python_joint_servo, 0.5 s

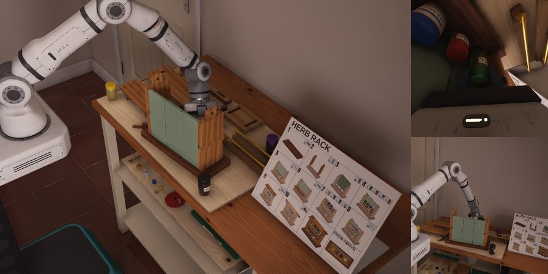R joints 23 50 93 -39 47 -53, 548 -316 122, -22 -40 -89, 87 -49 1, 41. Torso joints 598. Base. Camera -298 -1443 1310, 46 61 -65, 80 -61 0
arm.servo_j([0.397, 0.875, 1.629, -0.681, 0.813, -0.931])
arm.gripper.move(0.041)
torso.move(0.598)
base.move(0.000, 0.000, 0.000)

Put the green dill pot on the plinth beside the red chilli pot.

arm.servo_j([0.408, 0.913, 1.618, -0.680, 0.806, -0.902])
arm.gripper.move(0.031)
